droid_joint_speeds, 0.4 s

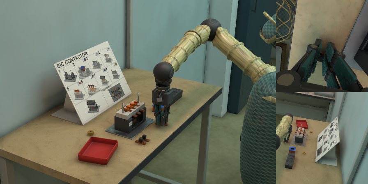R joints 116 28 78 120 -70 -80 2, 557 33 30, 0 0 -100, 100 -8 0, 13. Torso joints 443. Camera -102 1670 937, 39 -83 -40, -90 -44 1

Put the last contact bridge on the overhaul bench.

[0.01, 0.01, 0.00, 0.01, -0.02, 0.01, 0.01, 0.73, 0.000]
